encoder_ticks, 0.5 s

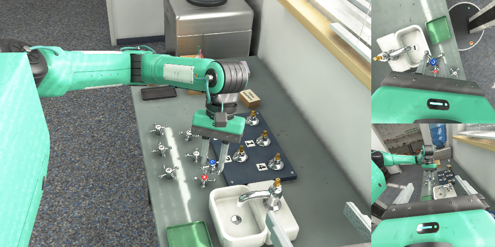R joints 51 36 -28 99 123 -74 134, 576 -111 359, -12 98 -17, 99 11 -4, 110. L joints 52 47 -47 117 -91 101 -50, 484 189 164, -12 -31 -94, -93 37 0, 29. Torso joints 626. Camera 369 -425 799, 6 77 -64, 100 -7 1
2623,2458,1729,3176,3447,1211,3573,110,2645,2583,1519,3382,1014,3193,1482,29,626

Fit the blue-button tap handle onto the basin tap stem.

2623,2459,1730,3177,3447,1211,3572,110,2822,2495,1385,3160,989,3194,1428,20,626
